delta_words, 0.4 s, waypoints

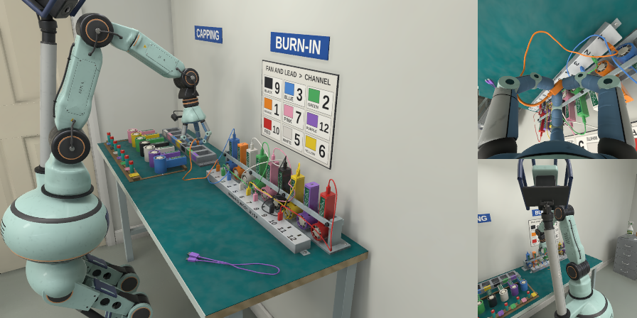R -157 483 1381, 15 98 -14, 84 -5 54, 14, tips 0 -15 132, 15 8 131, -12 6 132. Base. Camera 683, 0 37 93, 100 1 0

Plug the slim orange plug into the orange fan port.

R right 113 up 19 away 74 tipnear 10 ccw 20 tipright 5 close 14t500505497i496497497m505495496 B500500500
